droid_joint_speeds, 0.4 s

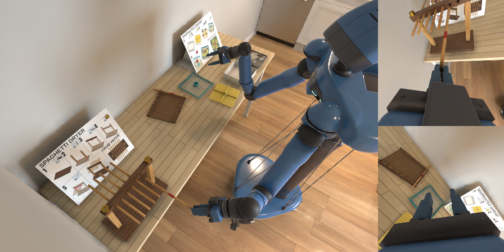R joints 6 34 131 0 -110 126, 610 -268 319, 82 -8 -57, 40 -63 66, 44. L joints 59 34 114 43 -104 -64, 481 608 267, 81 8 -58, -27 -83 -49, 9. Torso joints 615. Base. Camera 468 904 1234, 12 -58 -81, -97 -25 4

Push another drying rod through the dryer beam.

[-0.01, 0.00, 0.01, -0.01, -0.01, 0.00, 0.53, -0.05, 0.01, -0.04, -0.04, 0.04, 0.00, 1.00, 0.000, 0.000, 0.000, 0.000]
